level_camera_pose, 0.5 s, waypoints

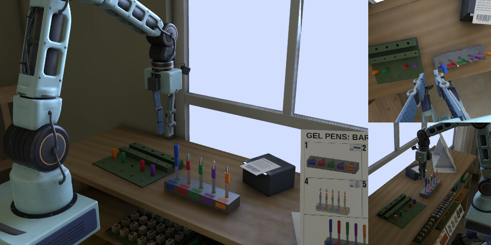R -63 452 1192, 1 100 1, 79 0 -61, 24. Camera 644, 0 34 94, 100 1 0
R484613548501600501579500439024

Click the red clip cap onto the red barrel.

R463644569500600500574500433024
